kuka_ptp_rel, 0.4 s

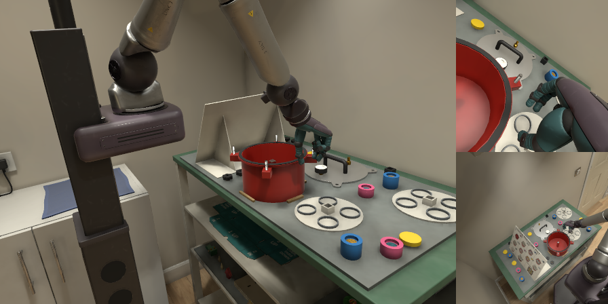R joints 69 50 34 116 -37 -5 -10, 451 -208 147, -2 6 -100, 100 -2 -2, 39, tips 15 20 124, 24 74 125, 6 74 125, -10 40 66, -21 39 60. Torso joints 874. Base. Camera -138 -818 471, 45 83 -33, 86 -50 -8

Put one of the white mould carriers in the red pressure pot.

PTP_REL {A1 8.58, A2 13.90, A3 4.73, A4 -10.80, A5 -7.22, A6 6.68, A7 -6.08}
GRIP(39.6)
